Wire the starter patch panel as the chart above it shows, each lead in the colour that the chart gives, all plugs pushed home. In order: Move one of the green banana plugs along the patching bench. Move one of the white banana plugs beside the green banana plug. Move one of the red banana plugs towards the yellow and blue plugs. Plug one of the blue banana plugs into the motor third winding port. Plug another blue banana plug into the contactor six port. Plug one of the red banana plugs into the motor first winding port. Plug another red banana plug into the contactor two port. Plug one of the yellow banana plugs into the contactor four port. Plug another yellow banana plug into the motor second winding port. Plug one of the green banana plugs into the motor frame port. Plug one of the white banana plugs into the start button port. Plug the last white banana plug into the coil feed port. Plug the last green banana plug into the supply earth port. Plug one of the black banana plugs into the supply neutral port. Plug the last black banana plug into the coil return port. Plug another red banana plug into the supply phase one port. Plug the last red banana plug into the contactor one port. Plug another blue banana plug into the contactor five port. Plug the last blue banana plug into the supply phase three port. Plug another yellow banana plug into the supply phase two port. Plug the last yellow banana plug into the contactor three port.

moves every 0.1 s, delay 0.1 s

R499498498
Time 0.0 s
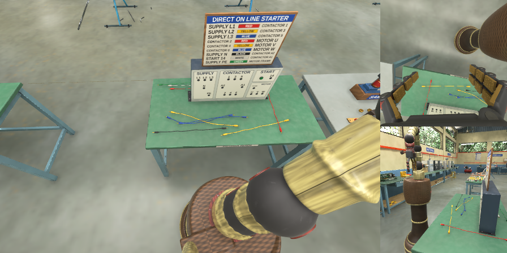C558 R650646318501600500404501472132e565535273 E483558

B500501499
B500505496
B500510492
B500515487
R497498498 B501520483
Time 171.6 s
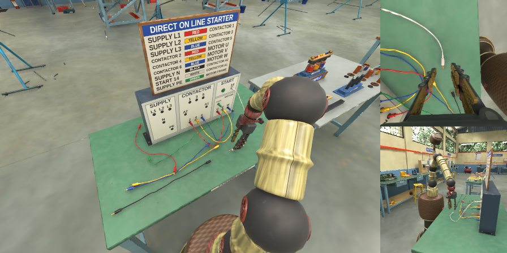C546 R562684391484599496525500403042e549553313 E475546

hold
hold
R506508501500501500479
R512519503500502499500
R513526503500502499500
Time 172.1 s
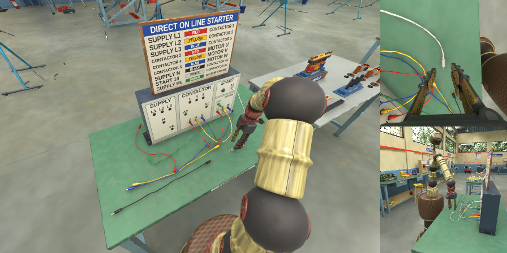C546 R565688393484599496524500403042e551556316 E475546

R509524502
R504519500
R501514499
R499507498
hold
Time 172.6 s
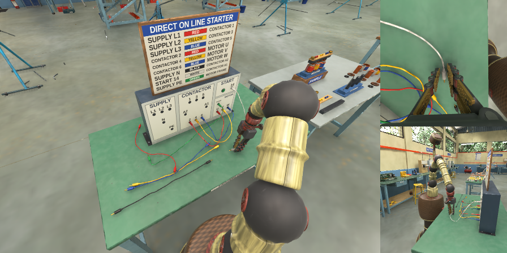C546 R567697393485599496523500403021e553560320 E475546

R499501499500501500485
hold
hold
hold
hold
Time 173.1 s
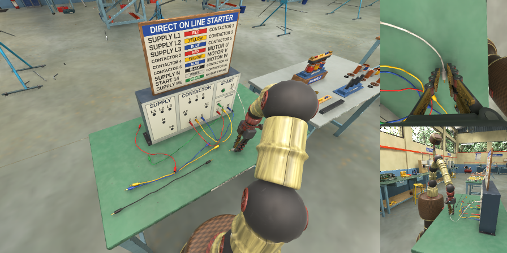C546 R567697393485599495522499402016e553560321 E475546

hold
hold
hold
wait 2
R499487499
R497472500501502501500
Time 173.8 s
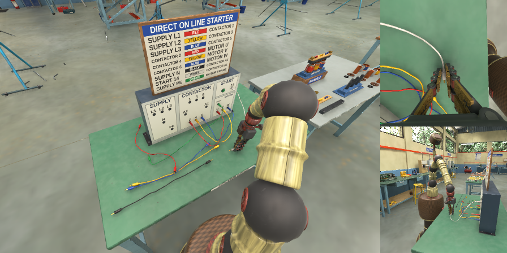C546 R567697393485599496522499402012e553560320 E475546

R492454502501510500500
R485446504500519500500
R477444509500528501500
R473447513500535501500
R471450516500538501500
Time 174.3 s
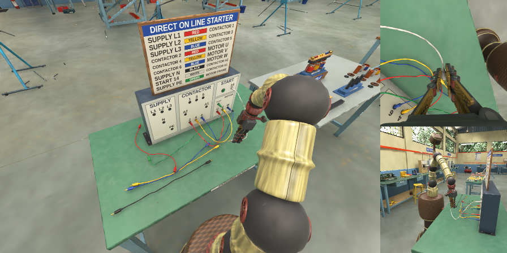C546 R560674396484599502492501400012e546549308 E475546

R471451518500539501500
R471456522501539502500
R471462528501538501500
R471473538501537501500
R471486547501535501500
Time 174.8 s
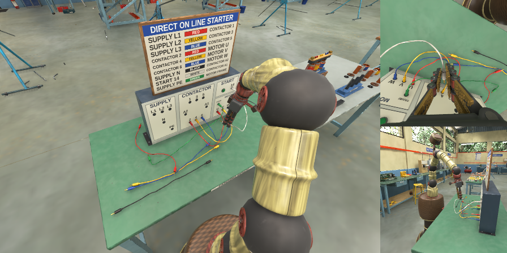C546 R546653409488598513431501427012e539545305 E475546

R472506549501525501500
R475522545501514500500
R480526535
R485519526
R489510517502500501500
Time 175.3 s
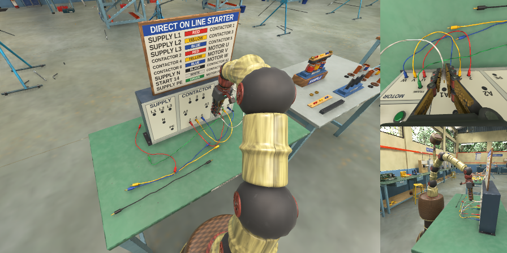C546 R534659430492598516412501452012e536554321 E475546

R492504510
R495500506
R497499504
hold
hold
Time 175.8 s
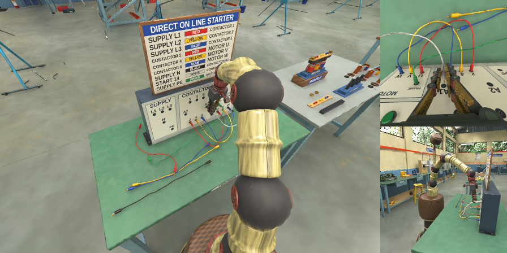C546 R530661436491598517412501452012e535556325 E475546

hold
hold
hold
hold
R499498500
R499497502
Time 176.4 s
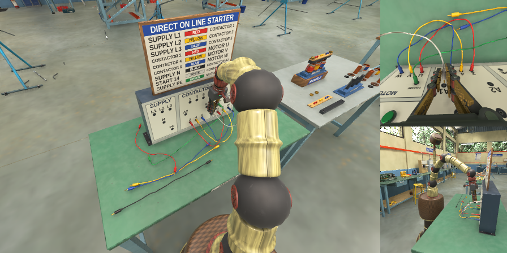C546 R530661436491598517412501452012e535556325 E475546

R498497504
R497498504
R497499504
R497498503
R497497503
